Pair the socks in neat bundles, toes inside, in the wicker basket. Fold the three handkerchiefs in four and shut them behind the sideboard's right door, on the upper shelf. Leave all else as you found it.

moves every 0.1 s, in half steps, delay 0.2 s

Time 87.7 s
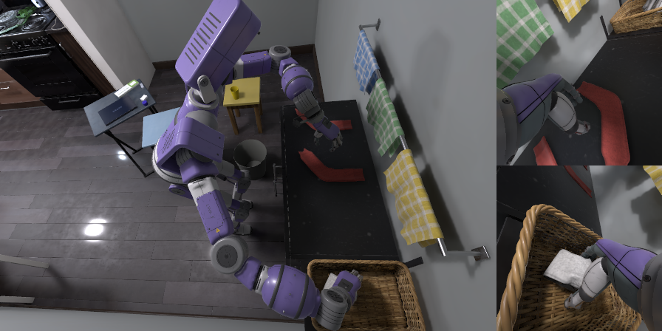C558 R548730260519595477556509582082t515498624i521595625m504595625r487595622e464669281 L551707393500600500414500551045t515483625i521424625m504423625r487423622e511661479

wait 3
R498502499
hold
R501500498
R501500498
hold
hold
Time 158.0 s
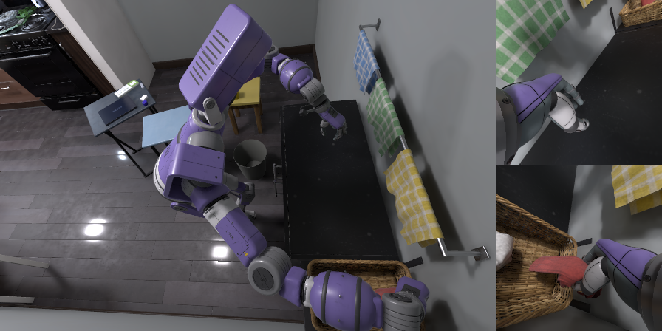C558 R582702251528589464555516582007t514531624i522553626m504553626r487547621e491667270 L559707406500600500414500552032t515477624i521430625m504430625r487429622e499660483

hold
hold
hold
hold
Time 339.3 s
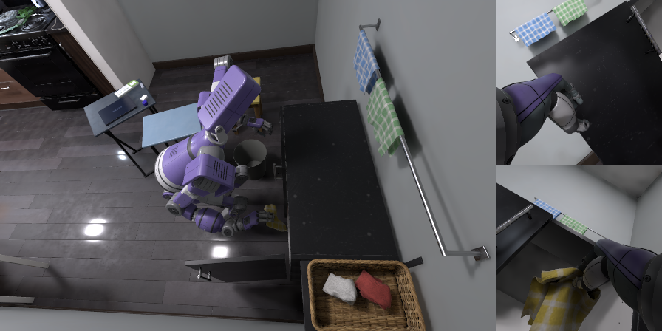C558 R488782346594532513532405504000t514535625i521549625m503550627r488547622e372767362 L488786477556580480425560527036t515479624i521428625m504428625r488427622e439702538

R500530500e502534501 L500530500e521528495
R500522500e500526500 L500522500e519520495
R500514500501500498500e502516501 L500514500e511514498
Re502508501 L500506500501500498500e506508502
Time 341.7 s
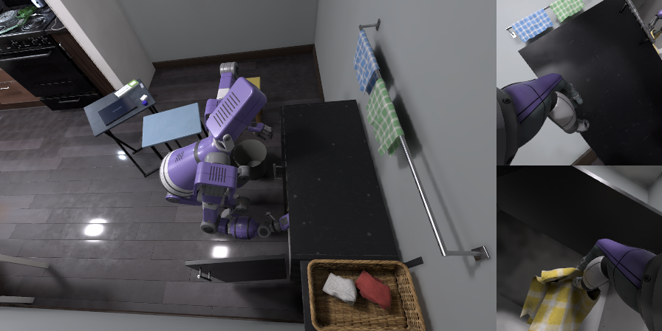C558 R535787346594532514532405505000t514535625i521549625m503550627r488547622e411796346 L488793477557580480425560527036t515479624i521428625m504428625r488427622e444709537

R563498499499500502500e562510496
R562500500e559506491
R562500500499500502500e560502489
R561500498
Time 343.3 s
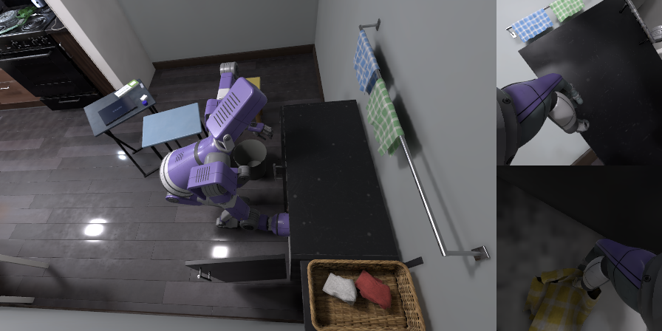C558 R586788347592536514536407506000t514535625i521549625m503550627r488547622e461793347 L488793477557580480425560527036t515479624i521428625m504428625r488427622e444709537

hold
hold
hold
hold
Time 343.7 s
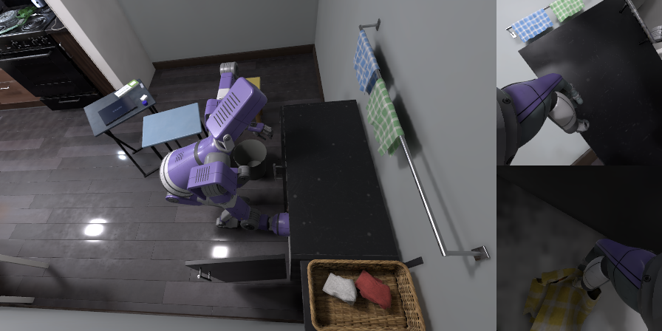C558 R586788347592536514536407506000t514535625i521549625m503550627r488547622e461793348 L488793477557580480425560527036t515479624i521428625m504428625r488427622e444709537

hold
hold
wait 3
R502506501501500503500
R504512500500500504500
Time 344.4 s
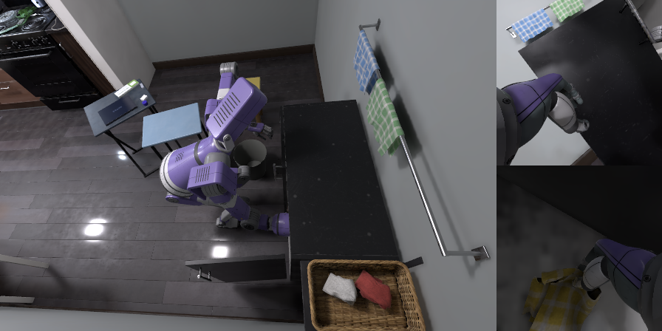C558 R586789347592536514536407506000t514535625i521549625m503550627r488547622e461793347 L488793477557580480425560527036t515479624i521428625m504428625r488427622e444709537

R504518500500500506500
R503522499500500506500
R498520499500500506500
R494516500498500506500
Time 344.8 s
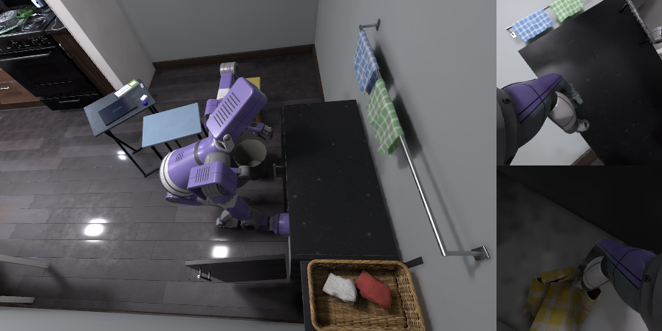C558 R586792347591540514539408506000t514535625i521549625m503550627r488547622e461793347 L488793477557580480425560527036t515479624i521428625m504428625r488427622e444709537

R485514501498500506500
R480512501500500506500
R476512501500500506500
R473512503500500506500
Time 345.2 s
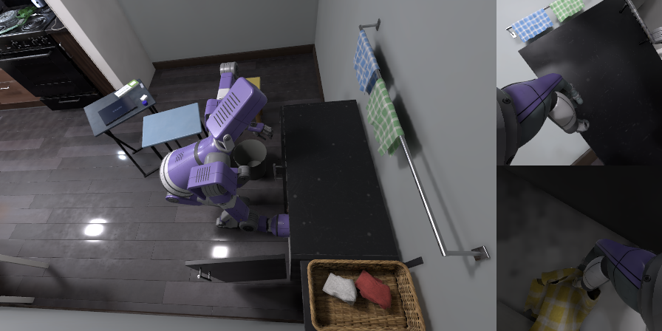C558 R584796347589544513544410507000t514535625i521549625m503550627r488547622e458794345 L488793477557580480425560527036t515479624i521428625m504428625r488427622e444709537

R476512501500500506500
R480512501499500508500
R480514501499500508500
R482514502499500508500
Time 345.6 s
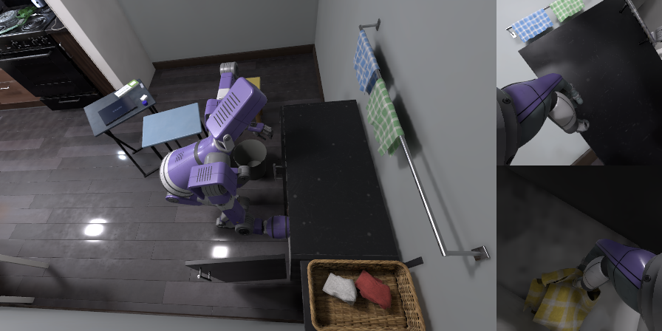C558 R578799347586550513549413507000t514535625i521549625m503550627r488547622e452794340 L488793477557580480425560527036t515479624i521428625m504428625r488427622e444709537

R482514502499500508500
R482514502499500508500
R480516501499500508500
R483516500500500506500
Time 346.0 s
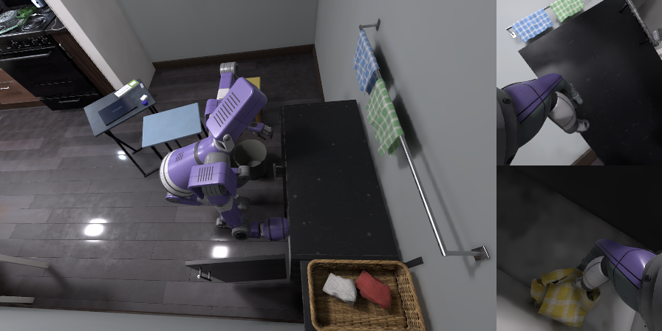C558 R574802347583554512554416508000t514535625i521549625m503550627r488547622e448794335 L488793477557580480425560527036t515479624i521428625m504428625r488427622e444709537

R487514501500498506500
R491510501
R494504500499500502500
hold
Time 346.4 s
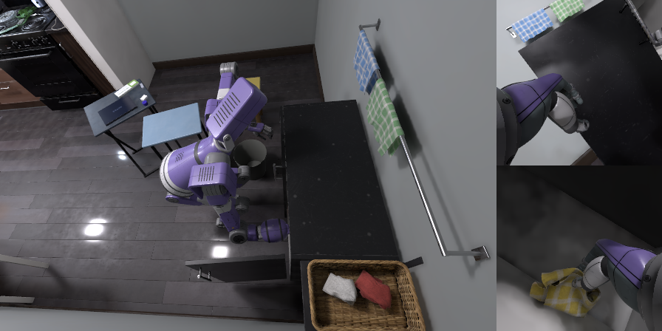C558 R571805347581558512557418509000t514535625i521549625m503550627r488547622e445792331 L488793477557580480425560527036t515479624i521428625m504428625r488427622e444709537

R500500500
hold
hold
hold
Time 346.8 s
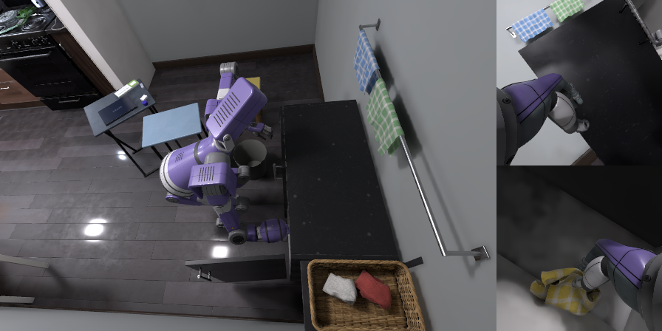C558 R571805347580558512557419509000t514535625i521549625m503550627r488547622e445792331 L488793477557580480425560527036t515479624i521428625m504428625r488427622e444709537

hold
R497504501499500502500
R493508502499500504500
R487514499500500504500
R483516500500500504500
R482518502498500506500
R482518502498500506500
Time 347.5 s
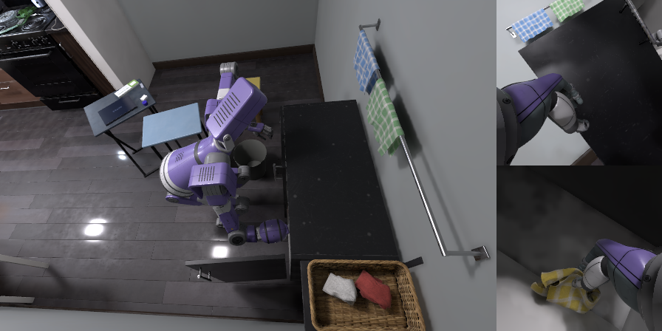C558 R569807347579560512560420509000t514535625i521549625m503550627r488547622e443792329 L488793477557580480425560527036t515479624i521428625m504428625r488427622e444709537

R485516501500500506500
R485518501500500506500
R482518502500500506500
R482516502500500506500
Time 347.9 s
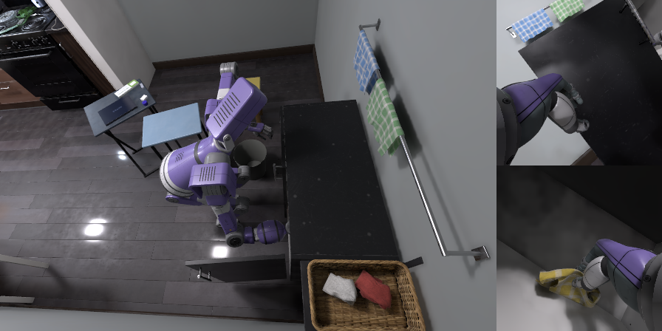C558 R565811347576564511563423510000t514535625i521549625m503550627r488547622e440791327 L488793477557580480425560527036t515479624i521428625m504428625r488427622e444709537

R483516500
R482518502500500504500
R482518502500500506500
R483516500498500506500
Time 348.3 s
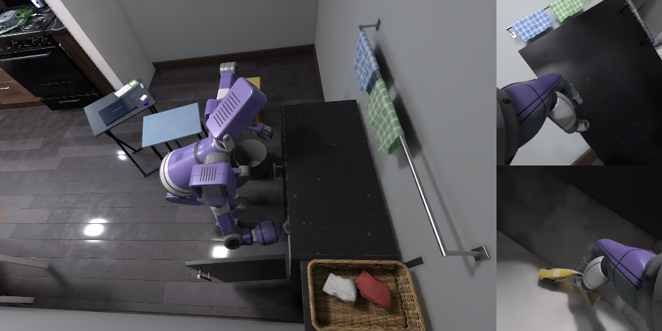C558 R560815348573567511566426510000t514535625i521549625m503550627r488547622e437791325 L488793477557580480425560527036t515479624i521428625m504428625r488427622e444709537

R487512501499500504500
R491508501499500504500
R496506500
hold
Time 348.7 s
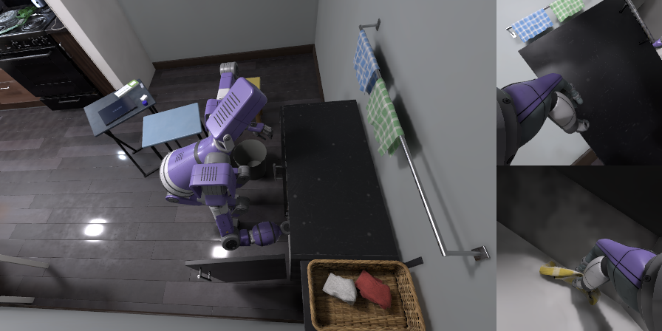C558 R557818348571569510569428510000t514535625i521549625m503550627r488547622e436789323 L488793477557580480425560527036t515479624i521428625m504428625r488427622e444709537

hold
hold
Rt503523491i499489495m502493495r500502500
Rt502511496i499500499m501502498r500508500
Rt501497498i499513500m501513500r499516500
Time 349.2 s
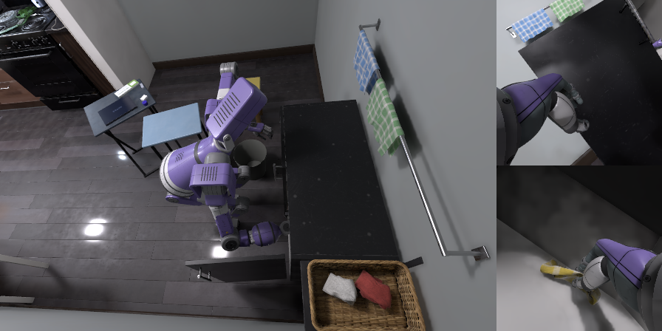C558 R557819348571570510569428511000t515536625i522550625m503550627r488547622e436789323 L488793477557580480425560527036t515479624i521428625m504428625r488427622e444709537

Rt500491500i499513500m500513500r500519501
Rt500488500i500515499m500513499r500511500
Rt500493501i500508500m500506499r501505500
Ri500503500
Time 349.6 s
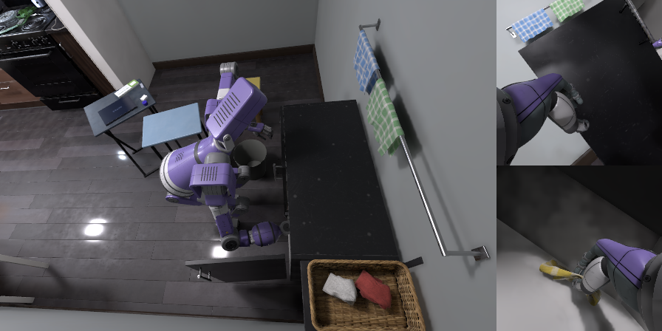C558 R557819348571570510569428511019t515529624i521564625m504564626r487566622e436789323 L488793477557580480425560527036t515479624i521428625m504428625r488427622e444709537

Rr500501500
Ri500499500
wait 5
R492500499
R482500497
R473498498e472504506
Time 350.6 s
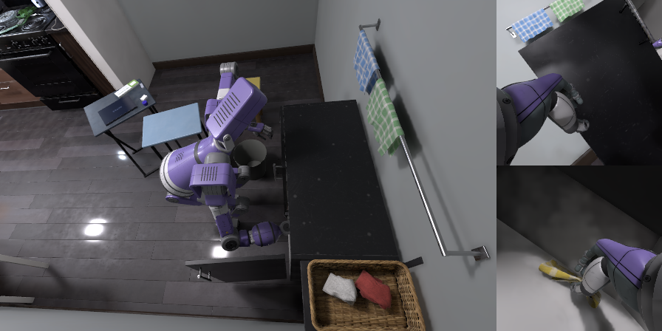C558 R556819348571570510569428511025t515527625i521566625m504566625r487567622e435789323 L488793477557580480425560527036t515479624i521428625m504428625r488427622e444709537

R468498498e467502507
R467496498
R467494496
R468492498501500498500
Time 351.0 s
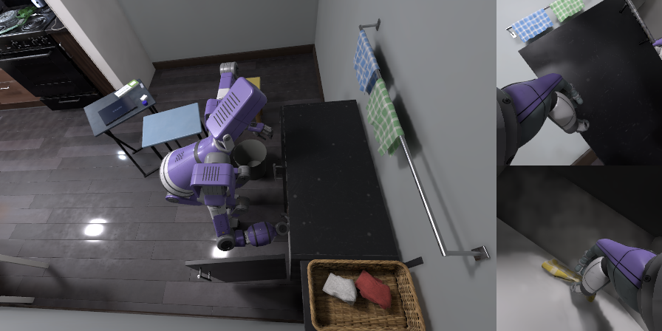C558 R549818347571570510569428511024t515527625i521566625m504566625r487567622e428789323 L488793477557580480425560527036t515479624i521428625m504428625r488427622e443709537

R470488499
R475486499501500496500
R475484499502500494500
R476482501500500494500
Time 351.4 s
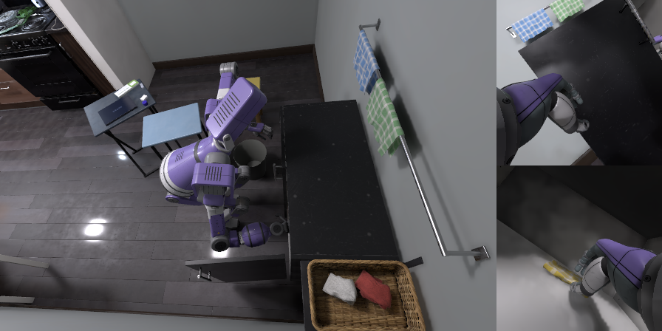C558 R543815346572568511567427510024t515527625i521566625m504566625r487567622e421788323 L488793477557580480425560527036t515479624i521428625m504428625r488427622e443709537

R476480501500500494500
R478476502500500494500
R480470503501500492500
R482470502503500493500
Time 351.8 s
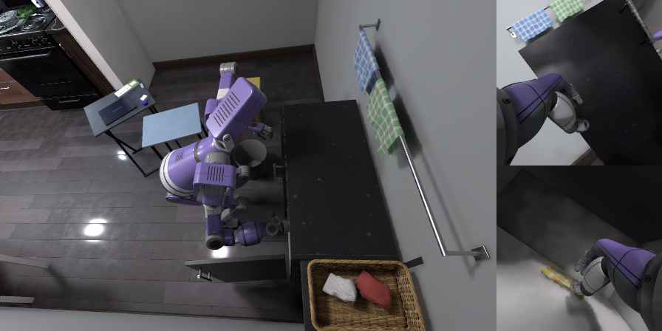C558 R538811347575565511564424510024t515527625i521566625m504566625r487567622e415789325 L488793477557580480425560527036t515479624i521428625m504428625r488427622e443709537

R484470502502500494500
R489470502500500496500
R490478503500500496500
R495488502
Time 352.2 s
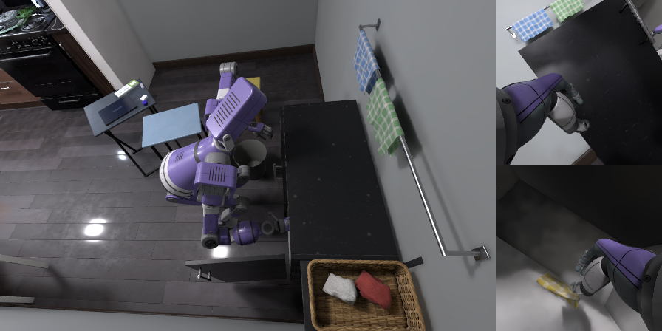C558 R535804347578562511561421509024t515527625i521566625m504566625r487567622e410787325 L488793477557580480425560527036t515479624i521428625m504428625r488427622e443709537

hold
hold
hold
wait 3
R498502499500502500500
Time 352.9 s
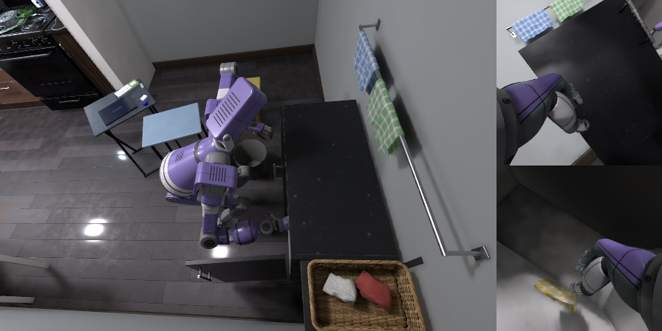C558 R534802347579561512560420509024t515527625i521566625m504566625r487567622e410788326 L488793477557580480425560527036t515479624i521428625m504428625r488427622e443709537

R495504496502504501500
R491504495502506501500
R488504493502508501500
R484506492502510501500e483500511
R481506488502510501500e480498512
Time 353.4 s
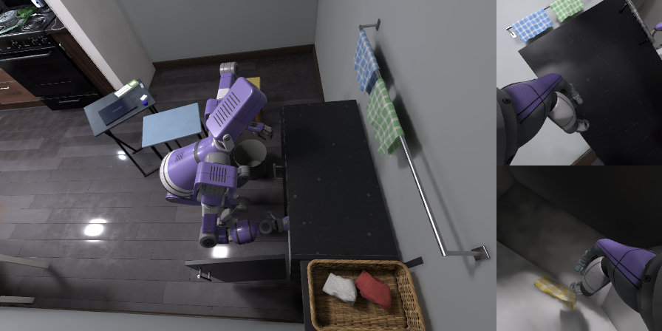C558 R533803346579561509561421506024t515527625i521566625m504566625r487567622e407788329 L488793477557580480425560527036t515479624i521428625m504428625r488427622e443709537

R480504486504512500500e476500518
R476502484505516498500e474502524
R474500484503516497500e470500527
R470498482502516494500e469498531
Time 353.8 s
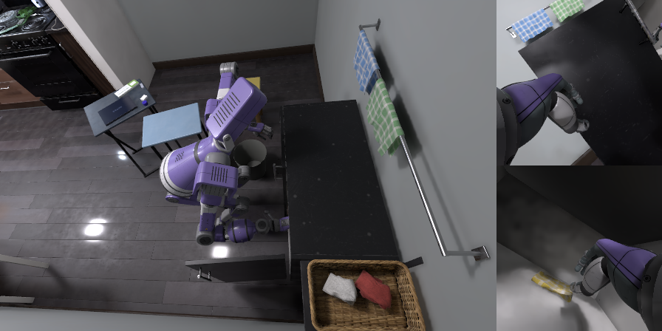C558 R529804343579561504561421499024t515527625i521566625m504566625r487567622e402788332 L488793477557580480425560527036t515479624i521428625m504428625r488427622e444709537

R466492483501516492500e465496534
R464488482502516490500e465494536
R463486484502516490500e465492536
R460482487501514487500e463490535
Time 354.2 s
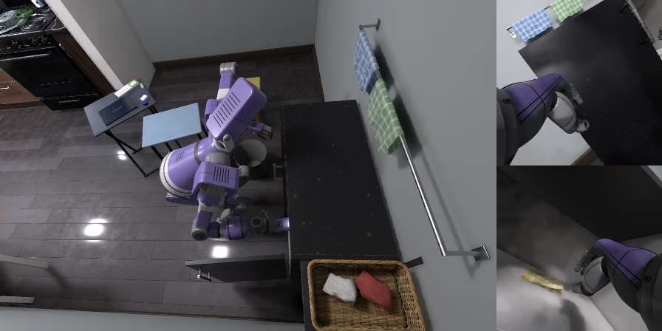C558 R522803339582557495556418490024t515527625i521566625m504566625r487567622e395787339 L488793477557580480425560527036t515479624i521428625m504428625r488427622e444709537

R458478492499512487500e462488537
R459476495499508487500e464486538
R460474499497504486500e467484536
R459476506496502488500e467482535
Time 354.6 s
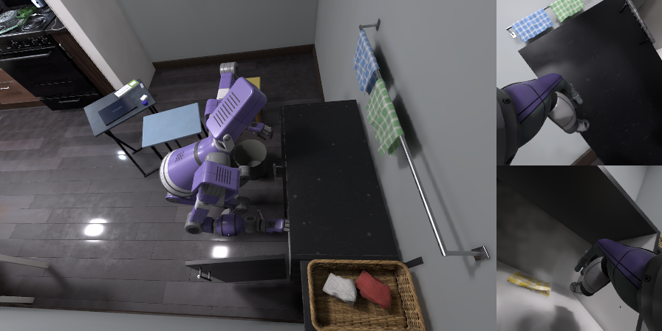C558 R513798336586549487547413485024t515527625i521566625m504566625r487567622e386784347 L488793477557580480425560527036t515479624i521428625m504428625r488427622e444709537

R461476513495500490500e469482535
R464478516495496490500e472482534
R463482518495492492500e472480534
R466486521495492496500e475480531
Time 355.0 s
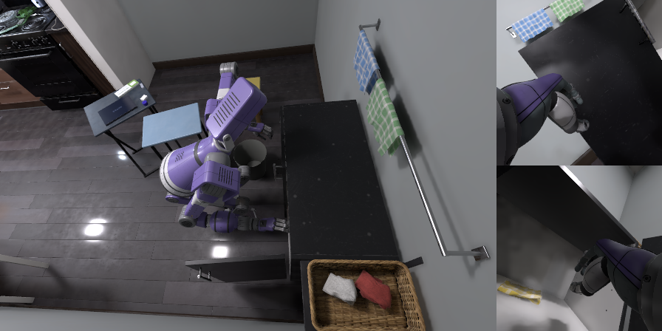C558 R505793337590541485540409487024t515527625i521566625m504566625r487567622e379780354 L488793477557580480425560527036t515479624i521428625m504428625r488427622e444709537

R469490524494490498500e478480528
R475492525496490499500e482482525
R478498524497490501500e485484522
R479500520497490503500e486484518
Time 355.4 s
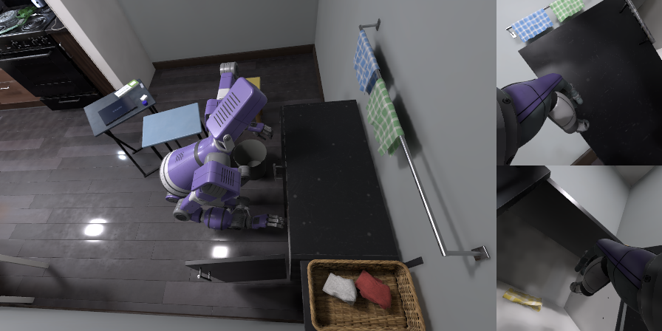C558 R497790342592538489537407493024t515527625i521566625m504566625r487567622e374776361 L488793477557580480425560527036t515479624i521428625m504428625r488427622e444709537

R483500517497492503500e487486516
R486502514499492504500e490488513
R489502511499494504500e494492510
R493502508e495494507
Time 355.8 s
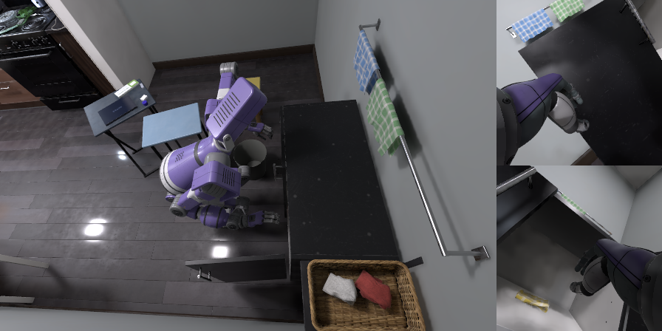C558 R493789346592540494539408497024t515527625i521566625m504566625r487567622e371773365 L488793477557580480425560527036t515479624i521428625m504428625r488427622e444709537

Re497498501
R499500502500498500500
hold
hold
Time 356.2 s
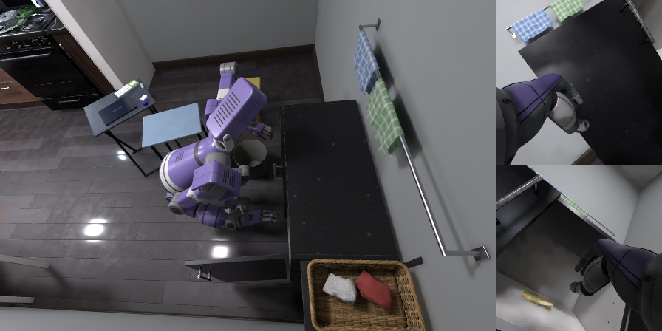C558 R492790348591541497541409498024t515527625i521566625m504566625r487567622e370772365 L488793477557580480425560527036t515479624i521428625m504428625r488427622e444709537

hold
R500496500 L500496500
R500488500e500492500 L500488500e496488500
R501480498e499482497 L500480500e493480502
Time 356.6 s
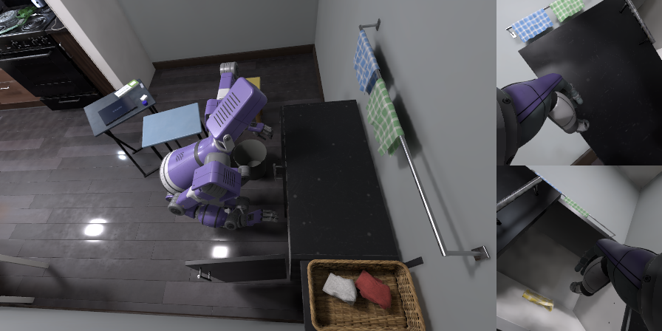C558 R492789348591541497541409499024t515527625i521566625m504566625r487567622e370772365 L488793477557580480425560527036t515479624i521428625m504428625r488427622e444709537

R500472500e498474495 L498472499e489474502
R500464500e497470492 L498464499e486466503
R500456500e495464492 L499456502e485456501
R500450500501500498500e493460491 L500448500e487450501
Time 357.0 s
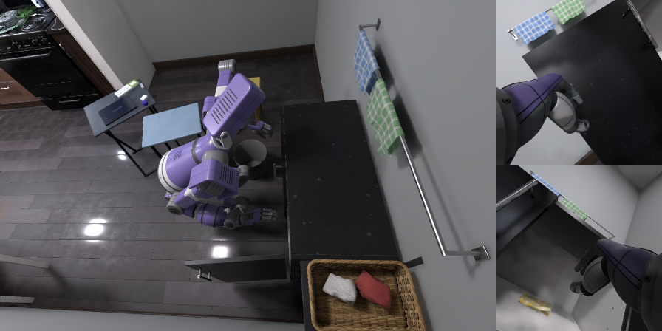C558 R492782348591541497541409499024t515527625i521566625m504566625r487567622e370767364 L488785477557580480425561527036t515479624i521428625m504428625r488427622e442703537

R500446500e493458491 L500446500e485446501
R500450500e495460492 L500450500e484452502
R500452500e494460493 L500454500e484456502
R500456500e496462494 L500456500e484460502
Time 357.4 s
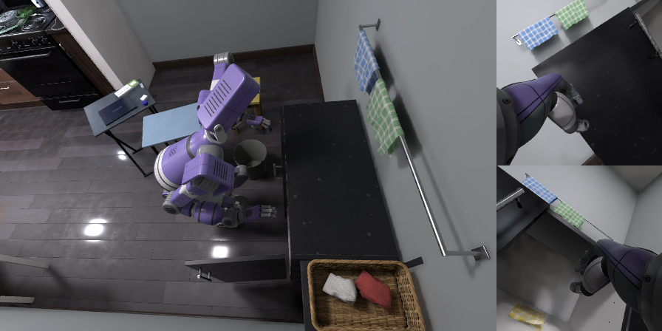C558 R492770348592540497540408498024t515527625i521566625m504566625r487567622e369758362 L488774477557580480425560527036t515479624i521428625m504428625r488427622e438692537

R500458500e498464495 L500458500e484462502
R500458500e498464495 L502458501499500497500e486462503
R500456500e498464495 L500456500e487460501
R500460500e497466497 L500458500500500500500e487462501
